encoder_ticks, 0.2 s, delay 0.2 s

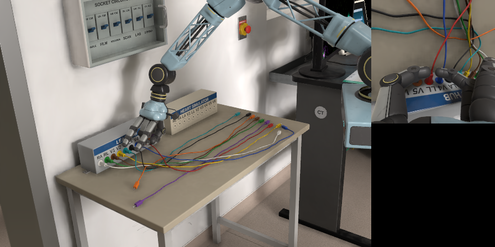R joints 20 58 19 84 -2 31 -82, 876 -40 42, 20 23 -95, 27 92 28, 8, tips 0 -17 158, 30 117 163, 0 14 159, -30 115 164. Torso joints 569. Base. Camera 260 1490 799, 27 -88 -38, -96 -27 -6
2277,2708,2268,3001,2024,2399,1116,8,0,-17,158,30,117,163,0,14,159,-30,115,164,569,0,0,2048

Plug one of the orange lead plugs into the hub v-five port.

2283,2683,2310,3019,1977,2436,1022,16,0,-21,158,30,124,158,0,19,160,-30,125,157,569,0,0,2048
